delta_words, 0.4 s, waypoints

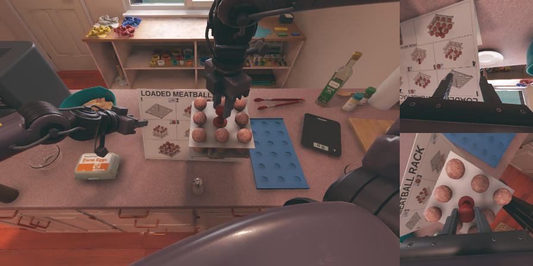R 59 341 339, 0 100 0, 55 0 -84, 32. L -221 471 412, 29 69 66, -92 0 40, 54. Base. Head -23 53. Camera 692, 0 80 60, 100 0 0

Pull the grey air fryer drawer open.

R left 1 up 4 near 1 tipaway 0 close 32 L left 1 near 1 tipaway 0 B548601511
